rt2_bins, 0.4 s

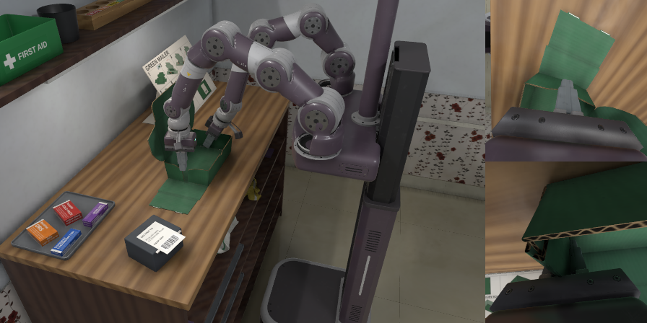R 515 -127 24, 47 -9 -88, 5 100 -7, 18. L 499 145 100, 0 0 -100, 98 19 0, 0. Base. Camera -23 1165 908, 24 -78 -57, -96 -29 -1

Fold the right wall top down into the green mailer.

0 128 128 128 128 128 128 207 134 181 115 127 128 245 255 128 128 128
